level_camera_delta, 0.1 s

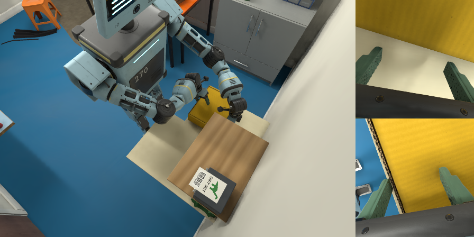R 123 1101 696, 33 93 -13, 77 -35 -54, 73. L 285 1119 545, -1 100 -1, 49 2 87, 96. Base. Camera 1936, -3 89 46, 100 3 0

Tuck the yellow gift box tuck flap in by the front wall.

R511500492500500500510 L500500500 B500500500
